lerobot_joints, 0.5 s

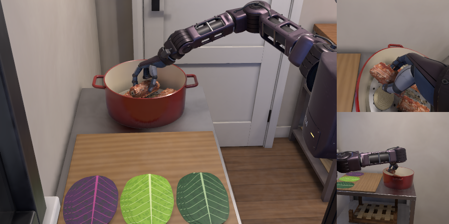R joints 109 66 -121 96 67 -39 81, 579 -321 128, 20 37 -91, 88 -48 0, 43, tips 14 10 104, 21 67 105, 5 66 105, -9 36 47, -18 35 43. Torso joints 622. Base. Camera 449 800 763, 3 -84 -55, -100 -5 2
{"j1.pos": 108.9, "j2.pos": 66.5, "j3.pos": -121.0, "j4.pos": 95.8, "j5.pos": 67.2, "j6.pos": -38.9, "j7.pos": 80.7, "grip.pos": 54, "thumb_x.pos": 13.9, "thumb_y.pos": 10.3, "thumb_z.pos": 104.3, "index_x.pos": 20.5, "index_y.pos": 66.7, "index_z.pos": 105.2, "middle_x.pos": 5.1, "middle_y.pos": 65.6, "middle_z.pos": 105.1, "ring_x.pos": -8.7, "ring_y.pos": 36.0, "ring_z.pos": 47.1, "little_x.pos": -18.2, "little_y.pos": 34.7, "little_z.pos": 42.8, "t1.pos": 621.9, "forward.pos": 0.0, "left.pos": 0.0, "turn_left.pos": 0.0}

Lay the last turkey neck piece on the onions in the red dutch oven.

{"j1.pos": 98.4, "j2.pos": 64.3, "j3.pos": -123.1, "j4.pos": 91.3, "j5.pos": 58.9, "j6.pos": -27.3, "j7.pos": 85.7, "grip.pos": 35, "thumb_x.pos": 14.3, "thumb_y.pos": 19.2, "thumb_z.pos": 103.3, "index_x.pos": 19.9, "index_y.pos": 60.4, "index_z.pos": 104.6, "middle_x.pos": 4.9, "middle_y.pos": 62.3, "middle_z.pos": 103.9, "ring_x.pos": -9.1, "ring_y.pos": 36.4, "ring_z.pos": 46.6, "little_x.pos": -17.7, "little_y.pos": 33.9, "little_z.pos": 43.2, "t1.pos": 620.9, "forward.pos": 0.0, "left.pos": 0.0, "turn_left.pos": 0.0}
